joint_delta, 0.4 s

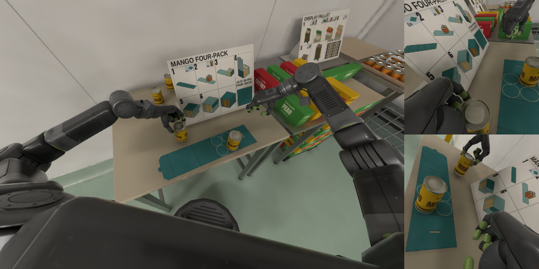R joints 66 29 -53 66 95 -84 -64, 547 -140 93, -1 4 -100, -4 100 4, 17, tips 17 25 106, 17 70 108, 6 44 75, -10 40 66, -21 39 60. L joints 30 64 -34 121 77 -53 32, 403 184 99, -17 -47 -87, -94 33 0, 31, tips 14 -14 124, 15 -77 125, 6 -44 64, -10 -41 57, -22 -41 52. Torso joints 296. Base. Head 12 54. Camera 82 16 554, 55 12 -83, 20 -98 -1

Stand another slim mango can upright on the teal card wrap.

R499502501504500500502501t500499499i499500500m500500500r500500501l500500500 L604304417474326392642485t503480497i501521496m500499499r500498499l500499499
